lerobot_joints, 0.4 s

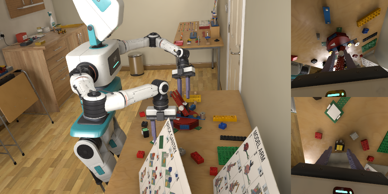R joints 91 62 -97 112 -97 90 -40, 421 -321 902, 0 -13 -99, 100 1 0, 63. L joints 90 44 -97 94 -65 55 107, 497 72 937, 2 -59 -81, 91 -32 26, 36. Torso joints 365. Base. Camera 588 -1322 1607, -20 88 -42, 98 17 -10
{"right_j1.pos": 90.6, "right_j2.pos": 61.7, "right_j3.pos": -96.5, "right_j4.pos": 111.9, "right_j5.pos": -96.7, "right_j6.pos": 90.0, "right_j7.pos": -39.8, "right_grip.pos": 49, "left_j1.pos": 89.6, "left_j2.pos": 43.7, "left_j3.pos": -97.3, "left_j4.pos": 94.1, "left_j5.pos": -64.7, "left_j6.pos": 55.3, "left_j7.pos": 106.8, "left_grip.pos": 28, "t1.pos": 364.6, "forward.pos": 0.0, "left.pos": 0.0, "turn_left.pos": 0.0}

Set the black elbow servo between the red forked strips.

{"right_j1.pos": 88.7, "right_j2.pos": 66.5, "right_j3.pos": -94.8, "right_j4.pos": 110.4, "right_j5.pos": -92.7, "right_j6.pos": 84.3, "right_j7.pos": -46.2, "right_grip.pos": 49, "left_j1.pos": 90.7, "left_j2.pos": 40.2, "left_j3.pos": -94.8, "left_j4.pos": 74.4, "left_j5.pos": -60.3, "left_j6.pos": 83.3, "left_j7.pos": 69.5, "left_grip.pos": 19, "t1.pos": 364.6, "forward.pos": 0.0, "left.pos": 0.1, "turn_left.pos": 0.0}
